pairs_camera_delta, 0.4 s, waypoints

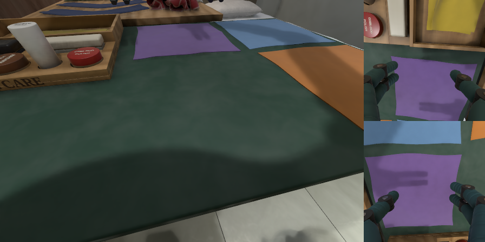R 59 -299 313, 1 69 73, 21 71 -67, 87, tips 0 -53 146, 12 51 147, -12 51 147. L -127 -271 287, 0 70 71, -22 -70 68, 88, tips 0 53 146, 12 -52 147, -12 -52 146. Base. Head -12 48. Camera 933, 0 -67 -74

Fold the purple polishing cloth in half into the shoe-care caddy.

R: position x=-1 y=+0 z=+0 rotation rx=+0.0 ry=+0.0 rz=+0.0 grip=+1 thumb thumb_x=+0 thumb_y=+0 thumb_z=+0 index index_x=+0 index_y=+0 index_z=+0 middle middle_x=+0 middle_y=+0 middle_z=+0 | L: position x=-1 y=+0 z=+0 rotation rx=+0.0 ry=+0.0 rz=-0.1 grip=-1 thumb thumb_x=+0 thumb_y=+0 thumb_z=+0 index index_x=+0 index_y=+0 index_z=+0 middle middle_x=+0 middle_y=+1 middle_z=+1 | base forward=-1 left=-32 turn_left=+0.0
